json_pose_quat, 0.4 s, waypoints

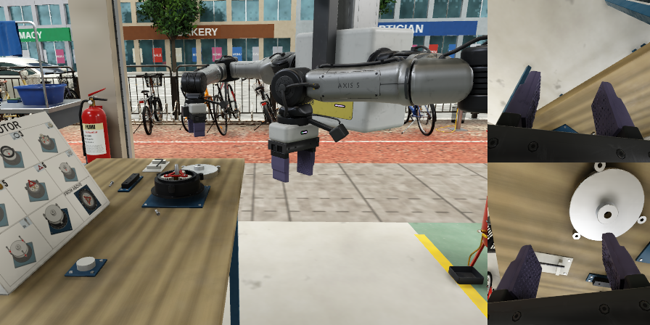R 322 -405 143, 0 0 -100, 19 98 0, 70. L 406 235 169, 0 0 -100, 100 9 0, 60. Base. Camera 886 799 399, -52 -81 -27, -84 54 -1
{"right": {"position": [0.322, -0.405, 0.143], "rotation": [0.000, 0.097, 0.995, 0.000], "gripper": 0.070}, "left": {"position": [0.406, 0.235, 0.169], "rotation": [0.001, -0.674, -0.738, 0.000], "gripper": 0.060}, "base": [0.000, 0.000, 0.000]}

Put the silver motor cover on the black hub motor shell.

{"right": {"position": [0.311, -0.396, 0.127], "rotation": [0.000, -0.208, 0.978, 0.000]}, "left": {"position": [0.407, 0.235, 0.169]}}
